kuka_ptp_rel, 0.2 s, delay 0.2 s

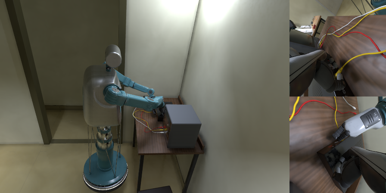R joints 72 -2 -98 49 59 -45 -31, 586 4 62, 42 -41 -81, 16 91 -38, 0, tips 17 39 106, 20 48 107, 7 45 63. L joints 48 24 -58 69 71 -57 -82, 526 118 28, 35 8 -93, 18 97 15, 11, tips 17 -28 107, 17 -66 108, 7 -44 73. Torso joints 366. Base. Camera -92 -1327 1149, 28 81 -51, 96 -27 8

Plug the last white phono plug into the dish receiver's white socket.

R: GRIP(0.5)
L: PTP_REL {A1 -2.47, A2 3.72, A3 0.80, A4 6.88, A5 -3.57, A6 1.65, A7 7.37}
L: GRIP(11.3)
